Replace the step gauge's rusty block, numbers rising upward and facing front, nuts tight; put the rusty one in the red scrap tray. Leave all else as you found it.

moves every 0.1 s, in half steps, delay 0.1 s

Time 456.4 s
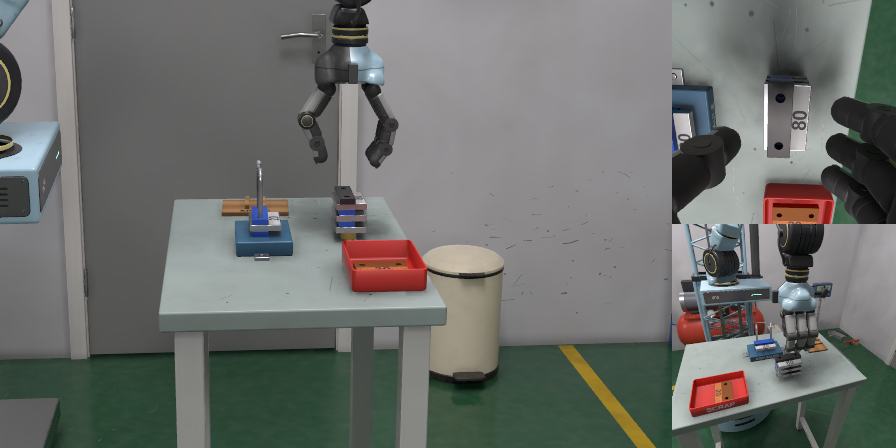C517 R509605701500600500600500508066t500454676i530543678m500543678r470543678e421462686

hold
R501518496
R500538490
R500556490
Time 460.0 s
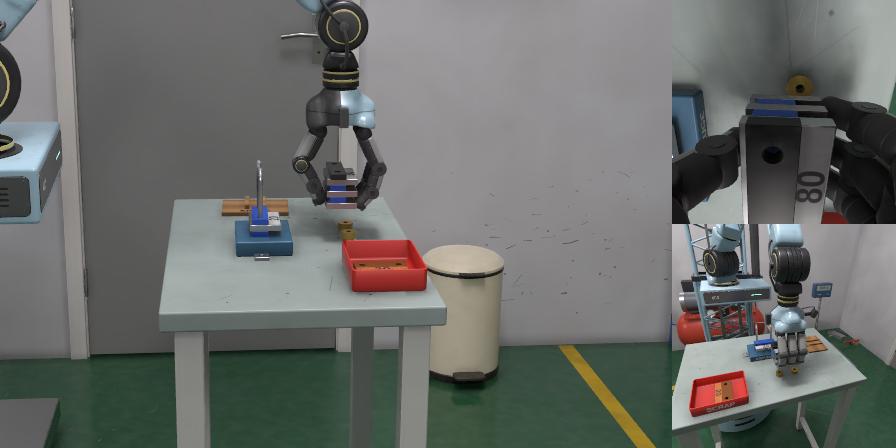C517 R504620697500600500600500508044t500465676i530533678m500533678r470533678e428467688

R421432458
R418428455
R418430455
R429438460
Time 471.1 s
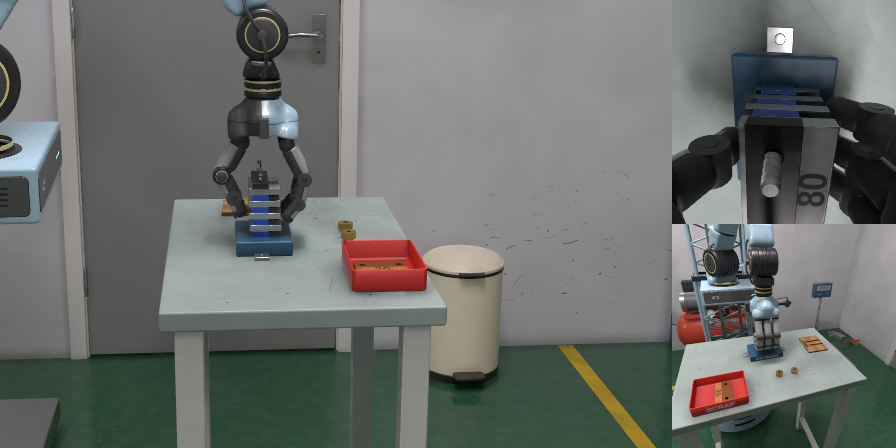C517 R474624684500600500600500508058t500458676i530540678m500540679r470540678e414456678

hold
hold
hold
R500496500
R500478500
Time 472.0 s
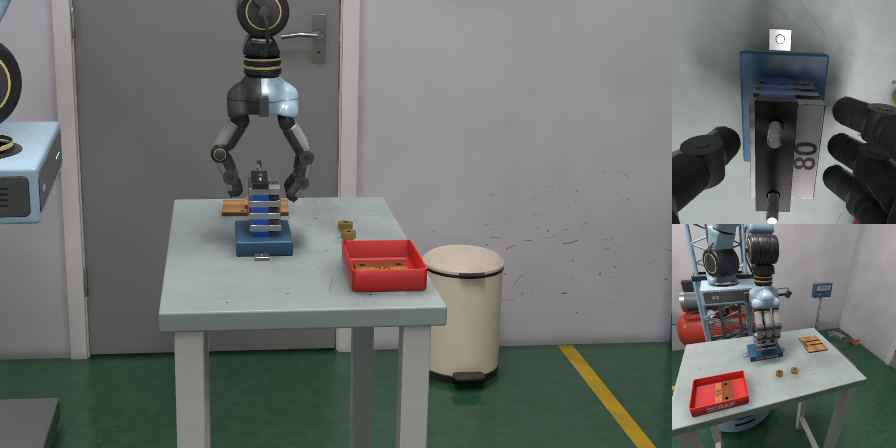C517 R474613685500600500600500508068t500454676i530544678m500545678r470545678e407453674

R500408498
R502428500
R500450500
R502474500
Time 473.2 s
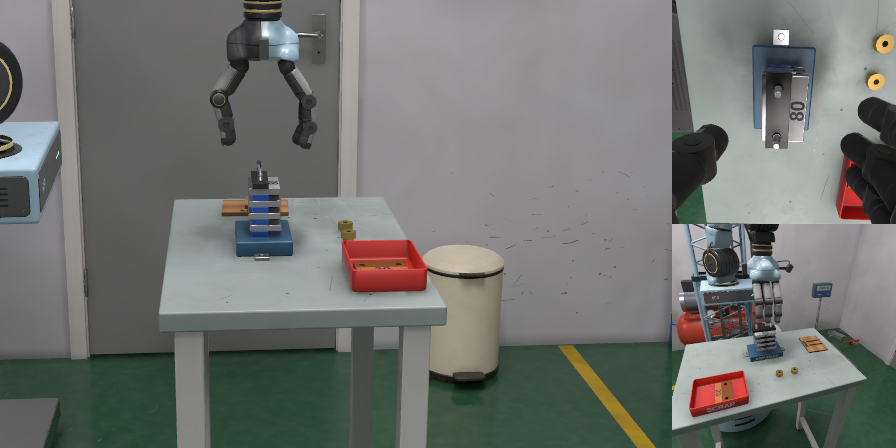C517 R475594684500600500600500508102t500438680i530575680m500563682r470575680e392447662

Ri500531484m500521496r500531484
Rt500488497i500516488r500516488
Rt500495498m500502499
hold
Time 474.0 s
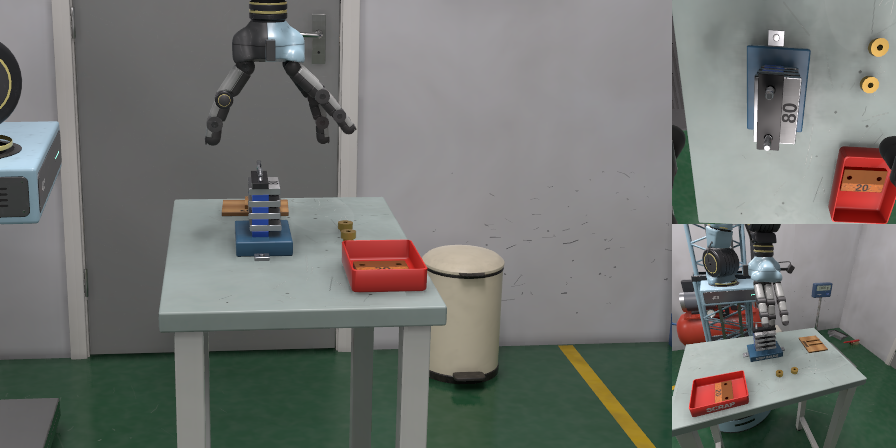C517 R478595685500600500599500512150t500412676i530624657m500585678r470624657e394447664

R591528522500478500500t500510500m500490500
R601542526500474500500t500509500m500489500
R595558525500472500500t500507499m500489499
R580574520500472498500t500506499m500489499e591552544
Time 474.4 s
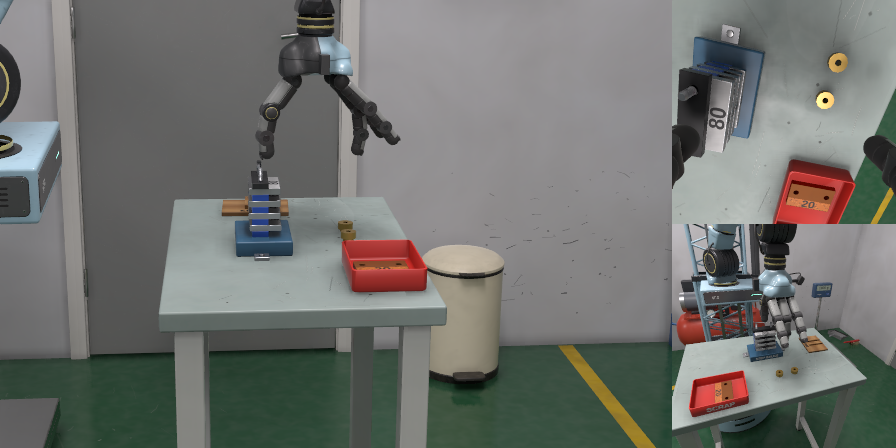C517 R497602690499600500596501528125t500423677i530624657m500572678r470624657e410454674

R558582515503474497500t500506500m500489500e580550536
R535584510502478498500t500507500m500489500e569544523
R518574504500482498500t500508500m500489501
R506556499500486498500t500509500m500488500
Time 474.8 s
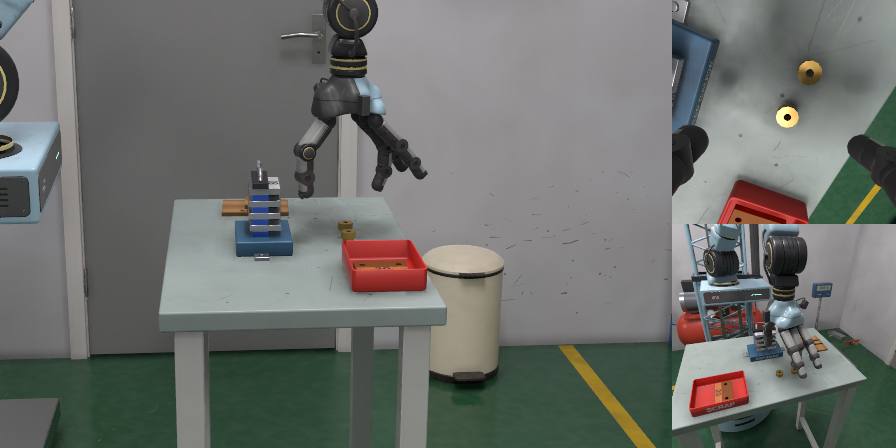C517 R508619693499600500589501545106t500430676i530624657m500559678r470624657e428465682

R500532500t500509500m500488500
R498514500500496498500t500509500m500488500
Rt500509500m500489500
Rt500509500m500488500
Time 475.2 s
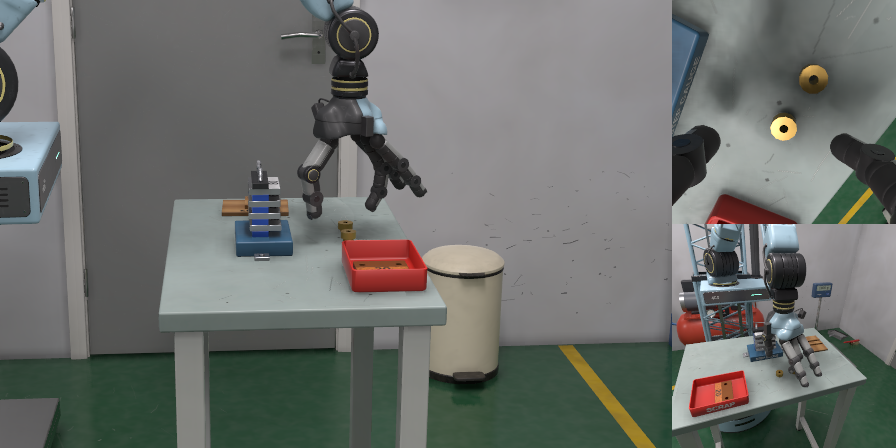C517 R509625693500600500587501550083t500439676i530624657m500545678r470624657e433468683

Rt500509500m500488500
Rt500509500m500489500
Rt500510500m500495500
Rt500511500m500496500
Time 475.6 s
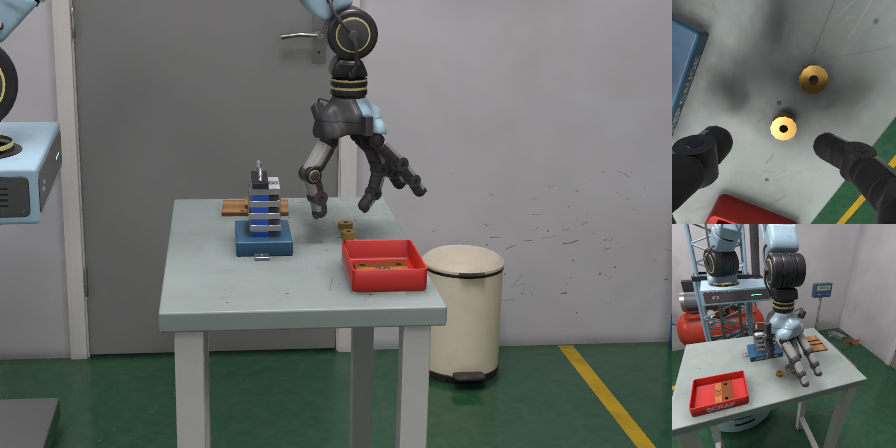C517 R509625693500600500587500550060t500449676i530624657m500532678r470624657e433468683

Rt500512500
Rt500512500
R500506498t500508500
R501520494t500505499i500499501m500491498r500499502
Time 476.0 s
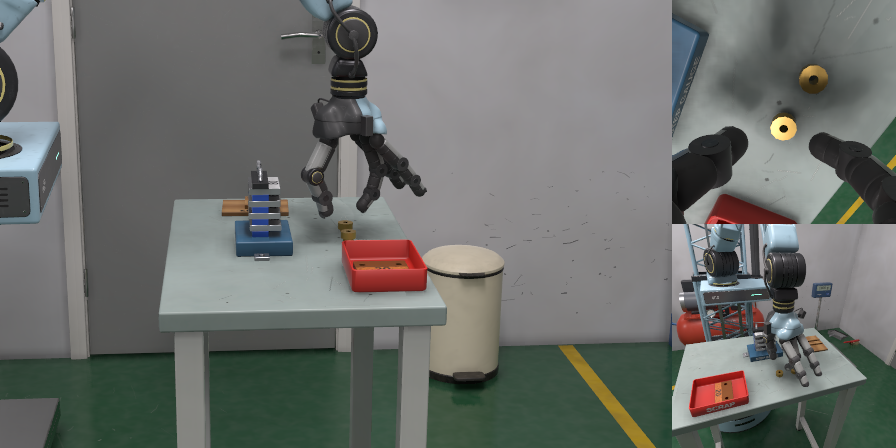C517 R509625693500600500587500550045t500461676i530624657m500530678r470624657e433468683

R502532492i500501500m500499500r500501500
R501536494t500504499m500501500
R500534498t500504500
R500530500
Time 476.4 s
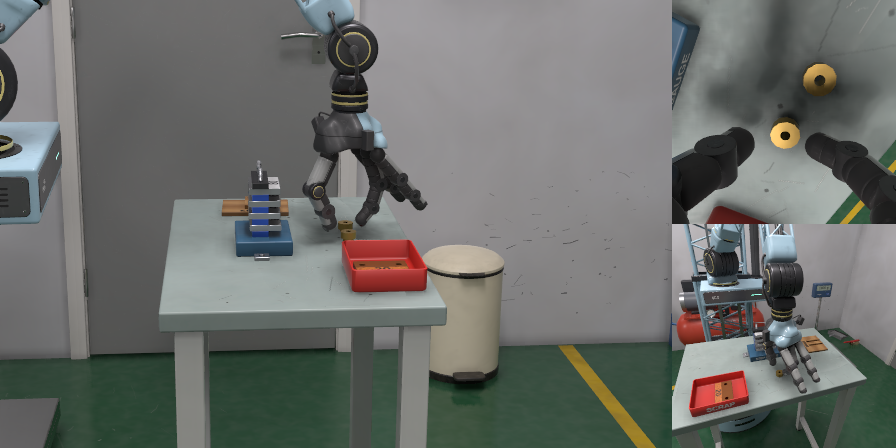C517 R509631692500600500587500550039t500465676i530624657m500528678r470624657e437471684

R500522500i500501499
R500510500i500502498
hold
hold
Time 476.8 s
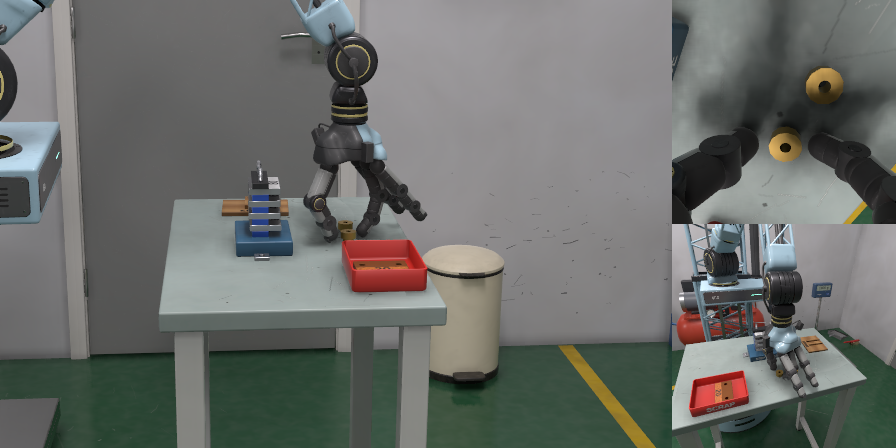C517 R509635692500600500587500550038t500468676i530623659m500529678r470625657e440473684

hold
Rt500501500i500502498m500499500
Rt500505500m500496500
Rt500508500m500492500
Rt500511500m500490500
Rt500502499i500502498m500497499r500499501
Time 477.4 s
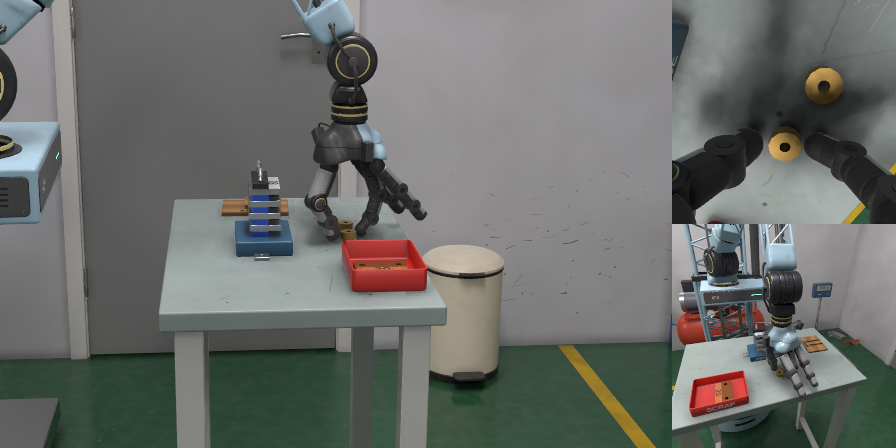C517 R509635692500600500587500550028t500473676i530622659m500524678r470625657e440473684

Rt500500501m500500501r500500499
Rt500502499m500497499r500499500
Rt500506499i500501499m500491498r500497503
Rt500510497i500496503m500485495r500494505
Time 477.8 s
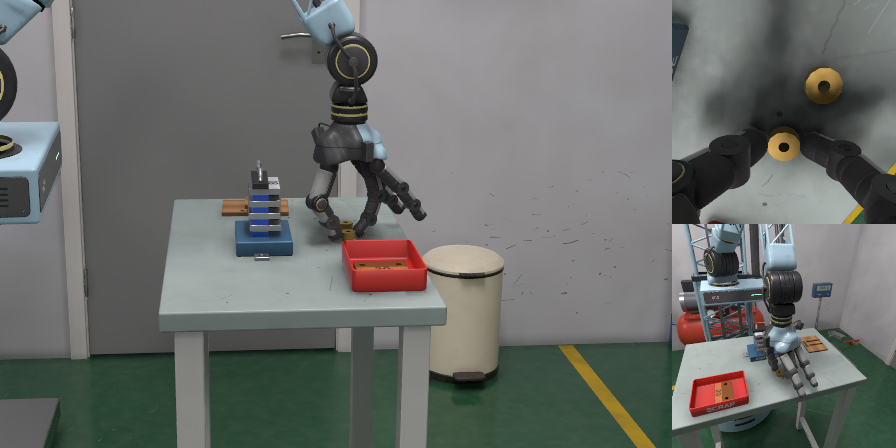C517 R509635692500600500587500550023t500476676i530621660m500522678r470623657e440473684

Rt500510497i500493506m500486495r500492506
R500498500i500492506m500486495r500491507
R500482500500498500500i500494504r500493505
R500462500500490500500i500495503r500497502
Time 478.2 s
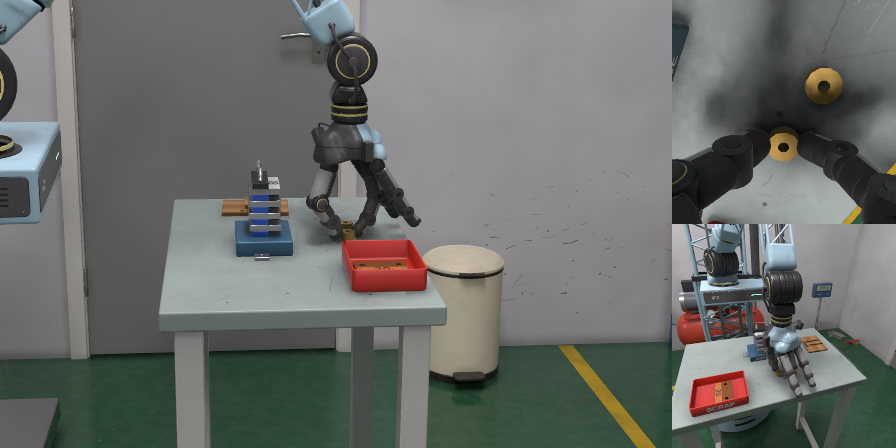C517 R509635692500600500587500550019t500477676i530613667m500520678r470611668e440473684

R498450500500466500500i500494504r500499501
R495448497500440500500t500509497i500493504
R491448494500426500500
R487450493500422500500
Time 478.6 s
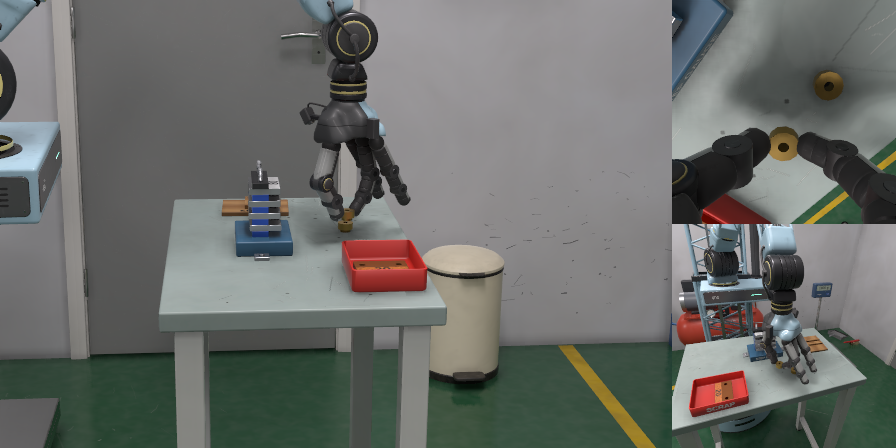C517 R508625692500600500568500574019t500477676i530605672m500520678r470607671e435468679

R479452493500422500500i500496502e470470459
R473456492500424502500i500495502e467472462
R468460489500424502500e468474460
R466466486500424500500i500496502e468474460
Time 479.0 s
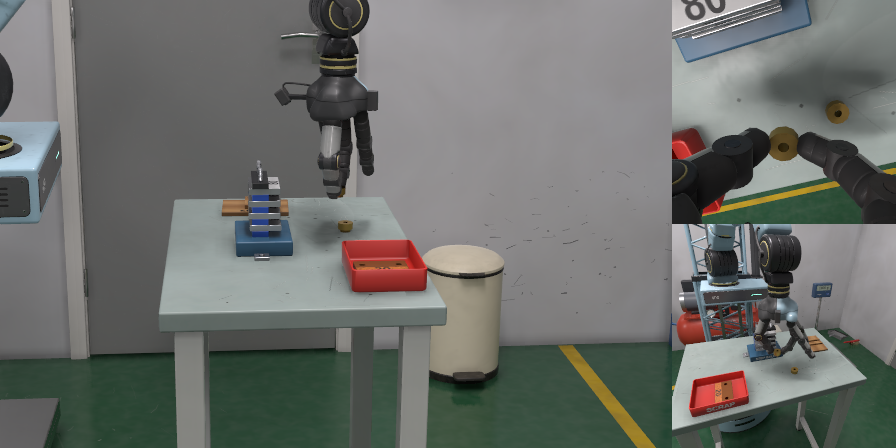C517 R503615690500600500517500599019t500477676i530599674m500520678r470608670e429461670

R462470486500424500500i500496502e465474462
R458472485500424502500e465478464
R456476484500424502500
R458478485500424500500
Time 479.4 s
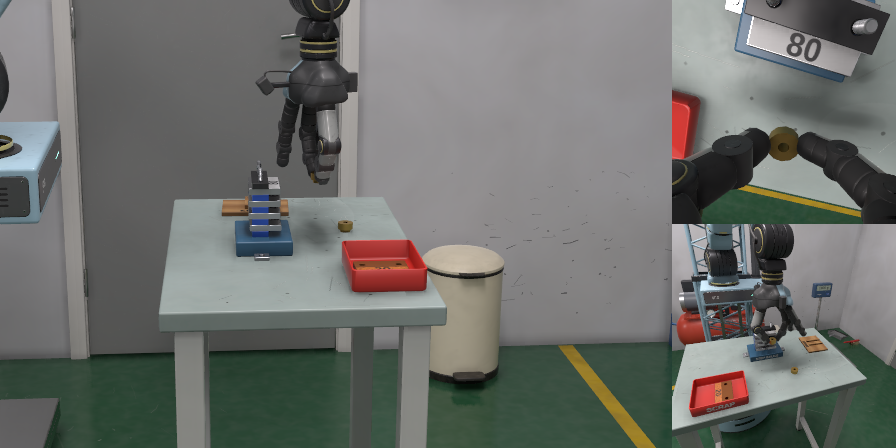C517 R495609687500600500462500592019t500477676i530595676m500520678r470608670e421456662

R456478484500424500500
R456478484500424502500
R456476484500424502500
R456478484500424500500
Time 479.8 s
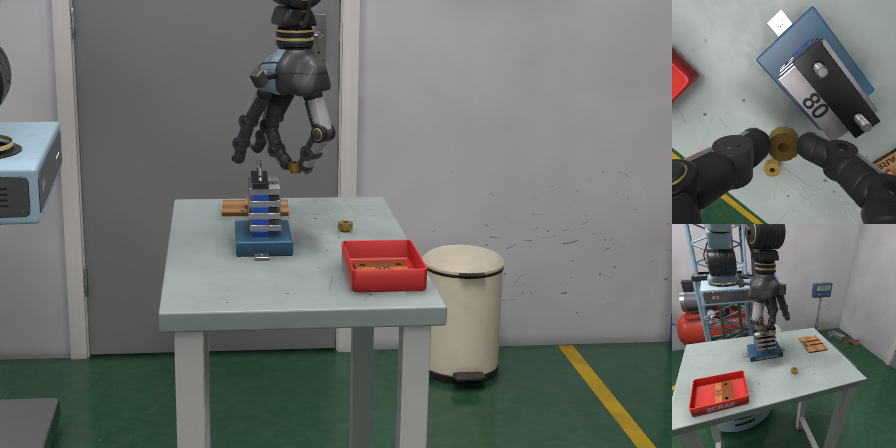C517 R486604684500600500418500558019t500477676i530595676m500520678r470608670e413452655

R454478486500424500500
R456478486500424502500
R462480488498432502500
R468484489500444502500
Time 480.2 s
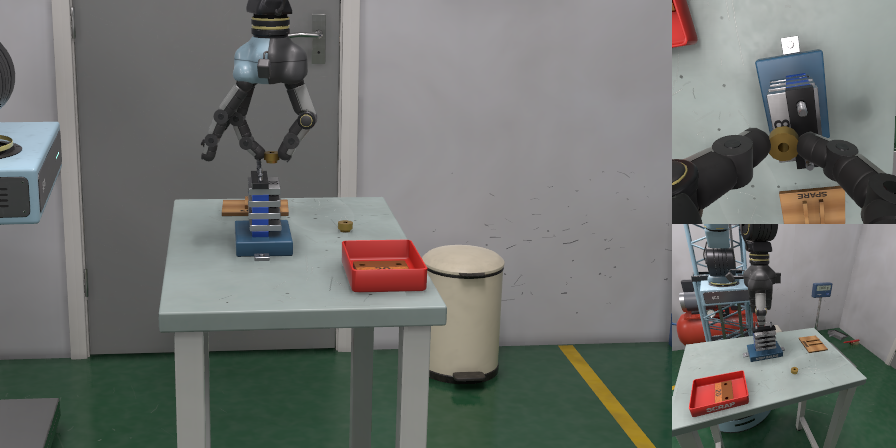C517 R477599681500600500400500506019t500477676i530595676m500520678r470608670e403448650

R481490494500466500500
hold
hold
R502504492
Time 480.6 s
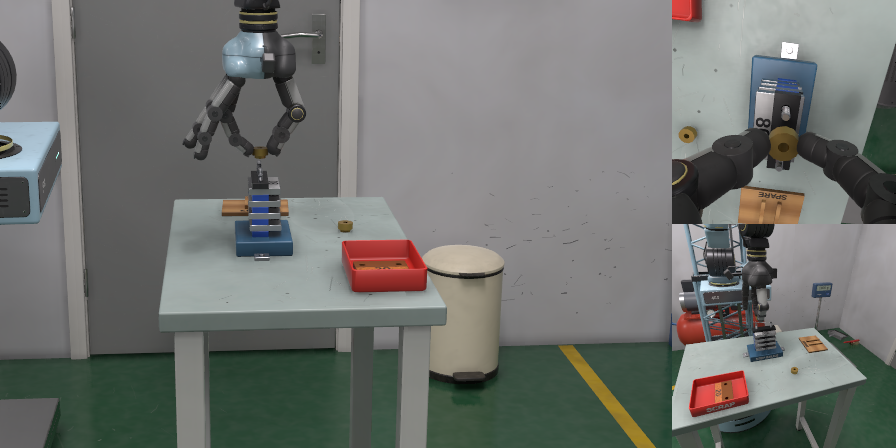C517 R473598680500600500401500485019t500477676i530595676m500520678r470608670e397447649

R500508484
R500512482
R501510486
hold
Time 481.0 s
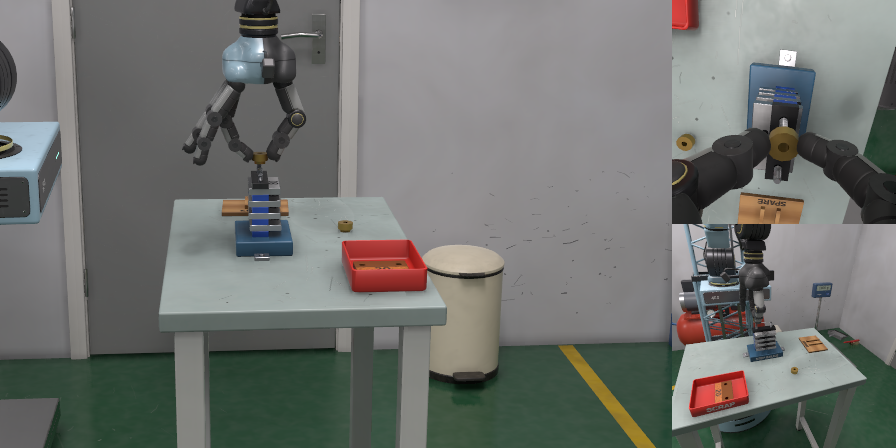C517 R473600677500600500401500485019t500477676i530595676m500520678r470608670e398447649

hold
hold
R500500500
R500504500
R500508500
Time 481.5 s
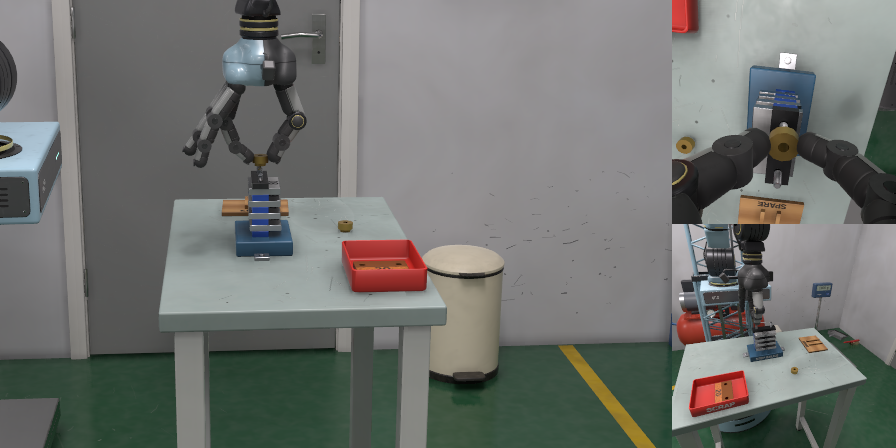C517 R473600677500600500401500485019t500477676i530595676m500520678r470608670e399447649

R500510500
R500510500
R498508500
R498508500
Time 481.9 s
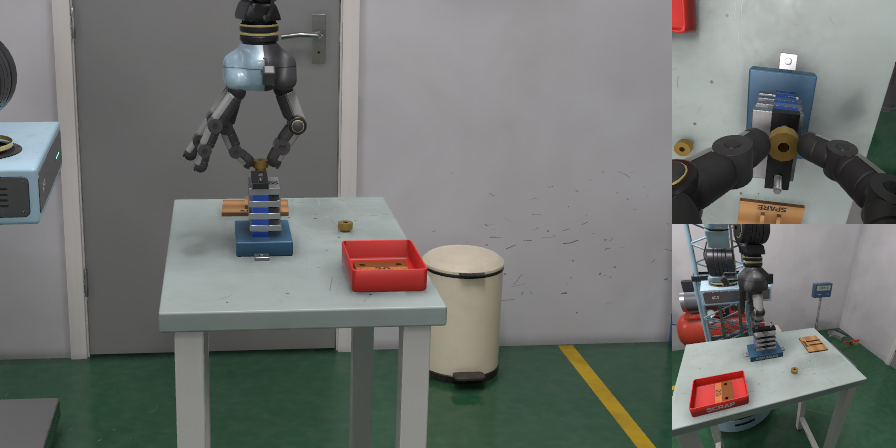C517 R474602677500600500401500485019t500477676i530595676m500520678r470608670e400447649

R500508498
R500510498
R500510500
R500508500
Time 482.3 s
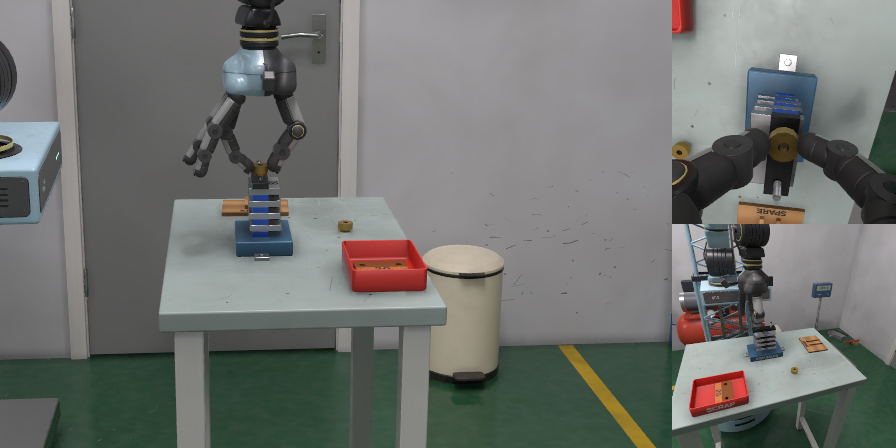C517 R473604676500600500401500485019t500477676i530595676m500520678r470608670e402448649

R500508500
R500508500
R500500500
hold
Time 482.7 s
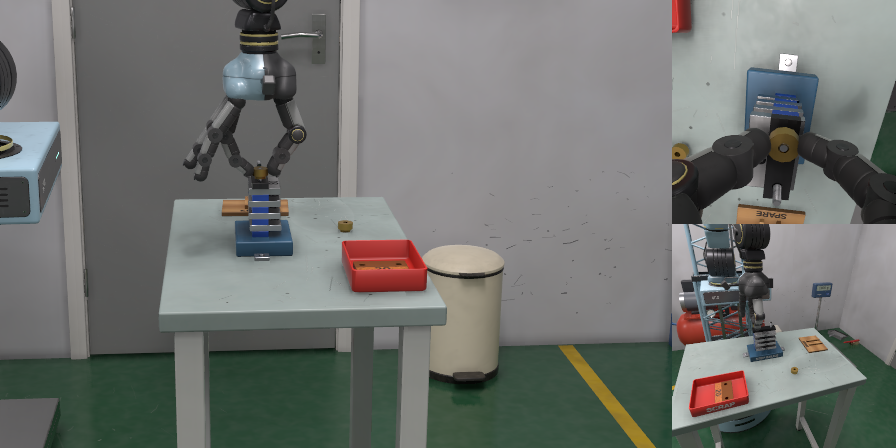C517 R473605677500600500401500485019t500478675i530595676m500520678r470608670e403448649

hold
hold
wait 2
R498498498500518500500
R498498498500540500500
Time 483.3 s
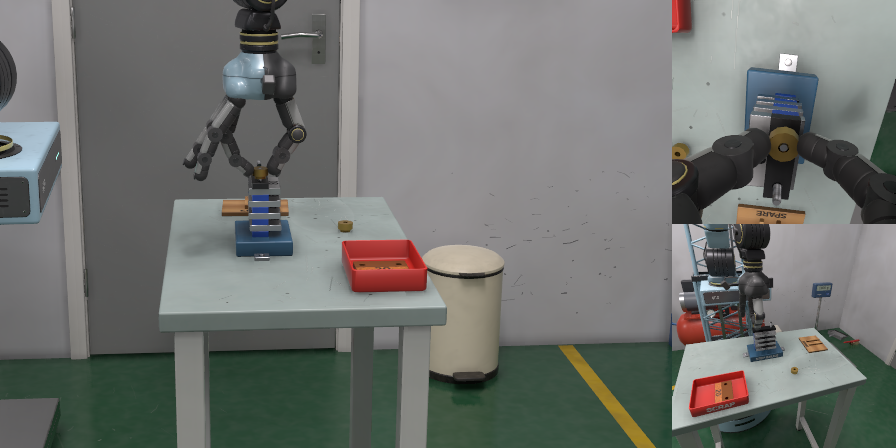C517 R473605677500600500401500486019t500478675i530595676m500520678r470608670e403448649

R498500498500564500500t500510497m500485495
R498500498500582500500
R498500500500590500500
R498500500502590500500
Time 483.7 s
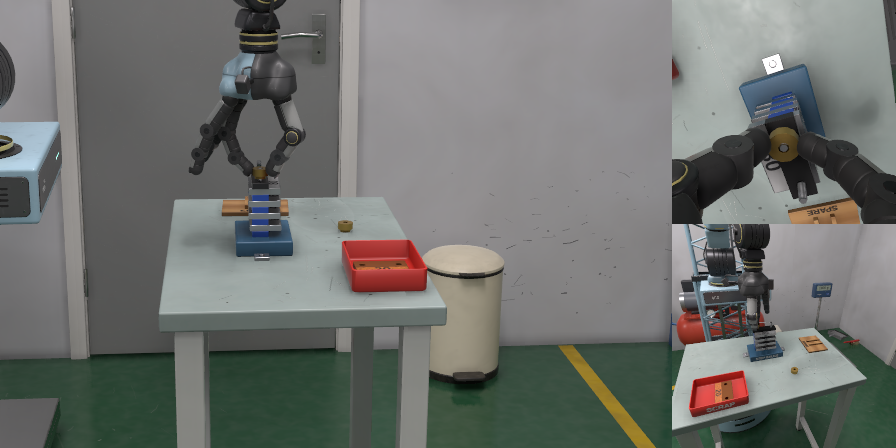C517 R473605677500600500406500535019t500478676i530595676m500520678r470608670e403448650

R498500500502590500500
R496500499500588500500
R496500499500588500500
R498500500500588500500
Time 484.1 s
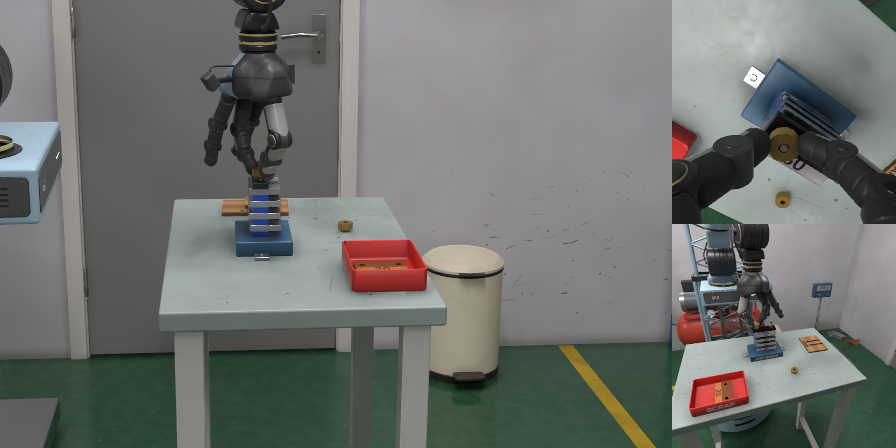C517 R473605677500600500446500584019t500478676i530595676m500520678r470608670e402448652

R498500500500588500500
R498500500500588500500
R498500500500588500500
R498500502500588500500
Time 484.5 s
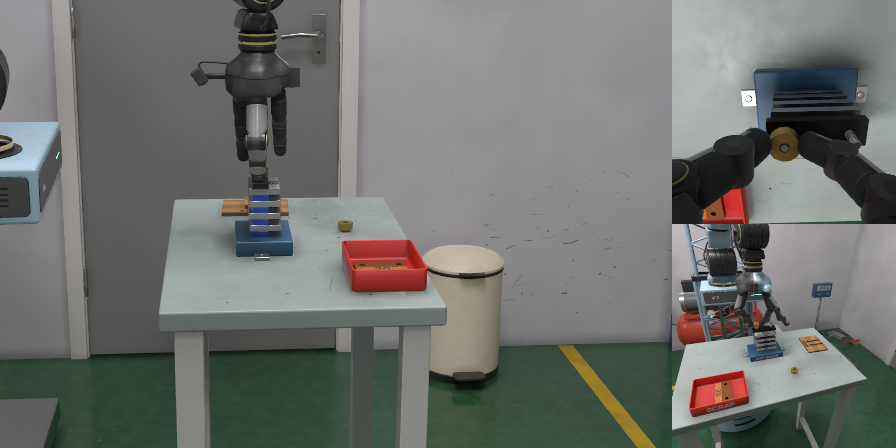C517 R473605677500600500508500600019t500478676i530595676m500520678r470608670e401448654

R498500502500588500500
R498500502502588500500
R498500502502586500500
R498500502500586500500
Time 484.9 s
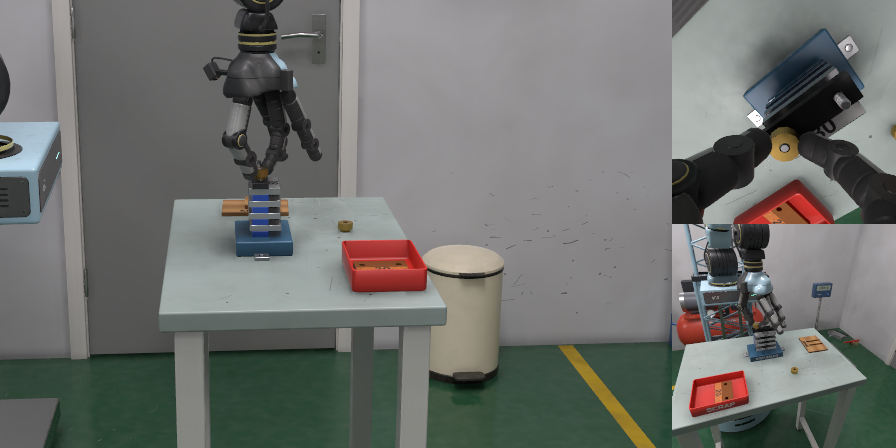C517 R473605677500600501566499575019t500478676i530595676m500520678r470608670e400448656

R500500502500588500500
R500500502500588500500
R500500502500588500500
R500500502500588500500
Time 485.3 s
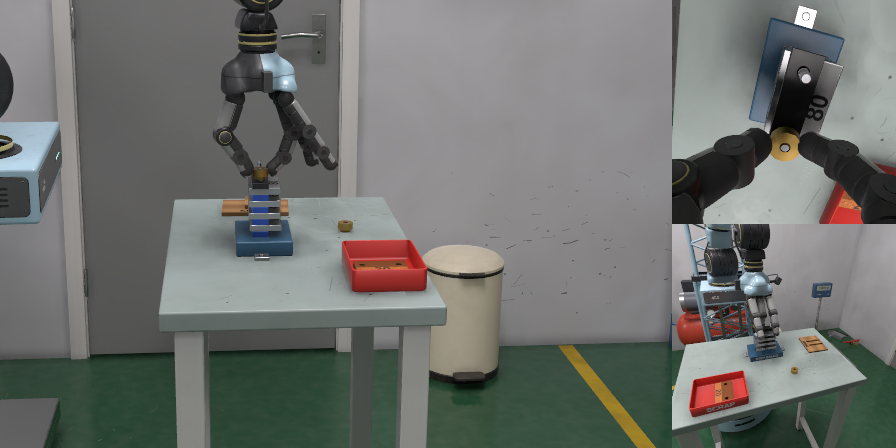C517 R473605677501600500598499521019t500479676i530595676m500521678r470608670e400448658

R500500500502588500500
R500500500502588500500m500484494
R500500500500588500500
R500500500500588500500e498502520
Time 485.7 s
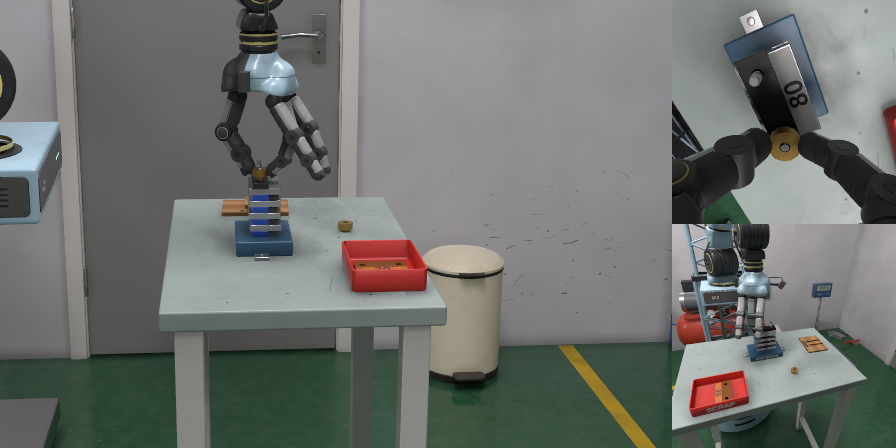C517 R473605678501600500591500458019t500479676i530595676m500521678r470608670e400448660

R500500500500588500500m500483494
R500500500500588500500
R500500500500588500500
R500500500500590500500
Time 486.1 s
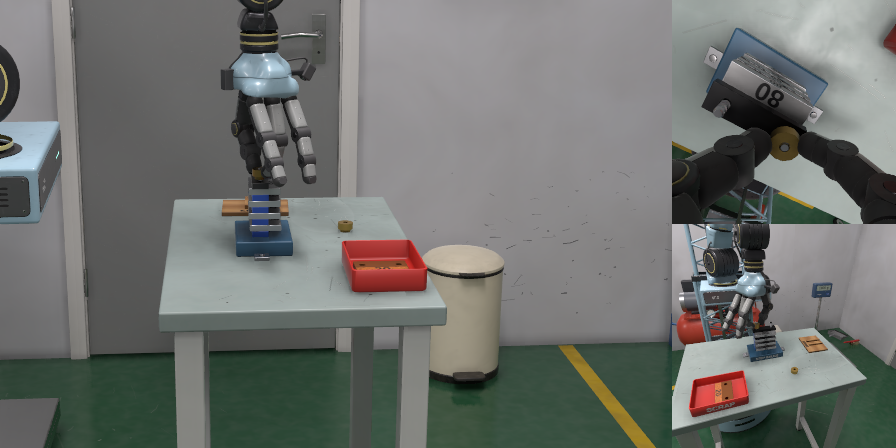C517 R474605677501600500547500412019t500478676i530595676m500520678r470608670e399448663

R500500498500590500500
R500500498500590500500
R500500498500590500500
R500500498500592500500
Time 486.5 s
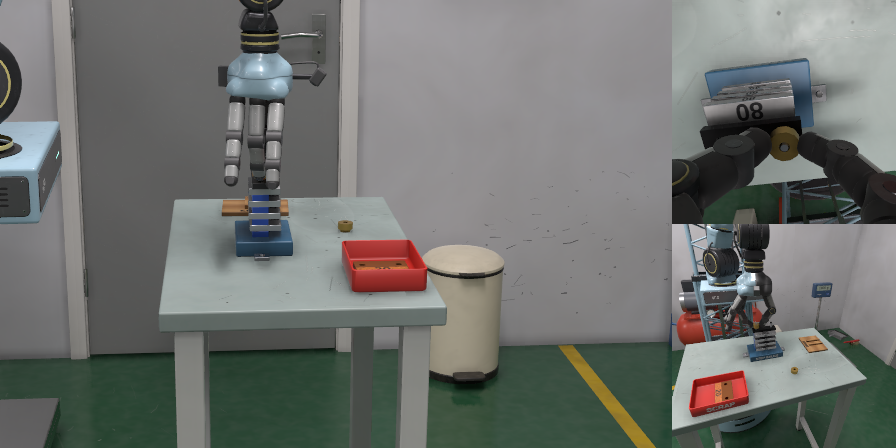C517 R474605677500600499483500401019t500478676i530595676m500520678r470608670e399449666

R498500498500592500500
R498500498500590500500
R498500498500592500500
R498500498500582500500
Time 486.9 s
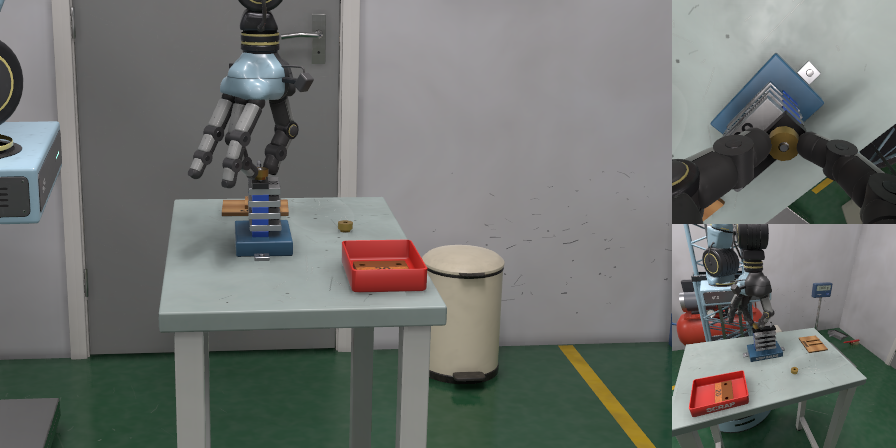C517 R474605677500600499426500433019t500478676i530595676m500520678r470608670e398449669

R500500500500548500500
R500500500
hold
hold
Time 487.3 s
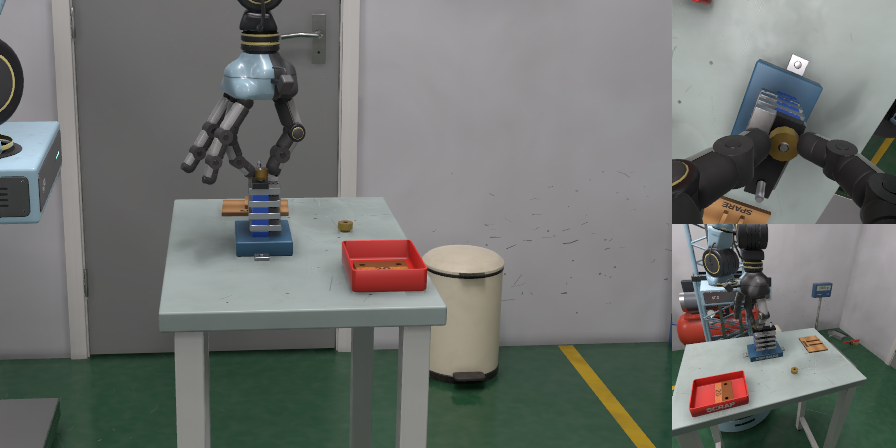C517 R474605677500600500409499458019t500478676i530595676m500520678r470608670e397449672

R498500502t500507497m500490496
R498500502500494500500t500502499m500497499
R498500502500480500500t500499500m500501500
R498500502500462500500
R498500500500440500500t500499500m500501500
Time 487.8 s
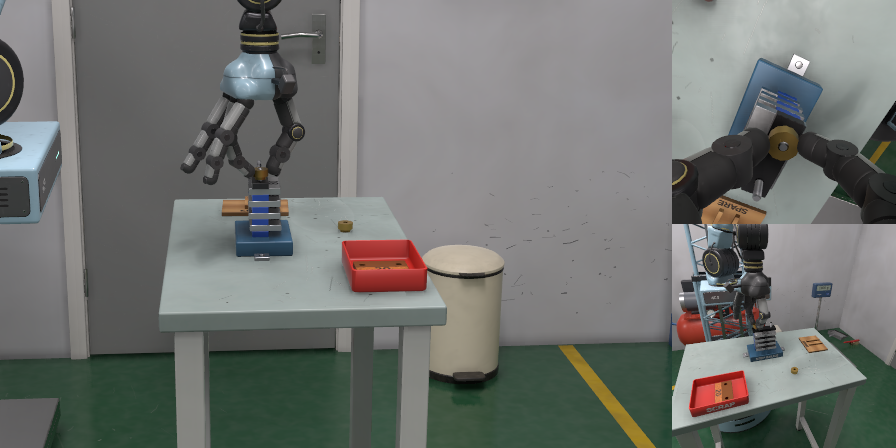C517 R474605677500600500412500453021t500477676i530595676m500521678r470608670e397449671

R500498500500420500500t500499500m500501500
R500498500500412500500t500497500m500504500
R500498500500410500500t500494500i500512494m500507500r500507495
R500500500500410500500i500517491r500511491
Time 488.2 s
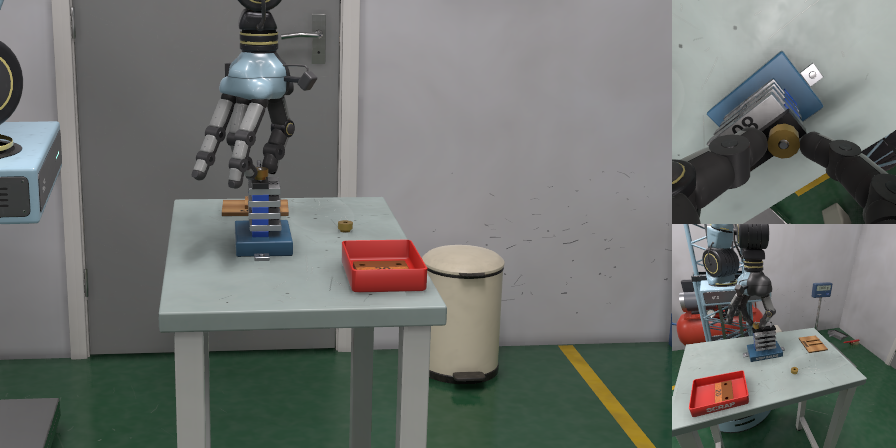C517 R473605677500600499448499415025t500475676i530595676m500523678r470608670e398449668

R500500500500410500500t500497500i500517490m500503500r500510492
R500500500500410500500i500515490r500509493
R500498500500410500500i500512491r500508493
R500500498500410500500i500511491r500509493
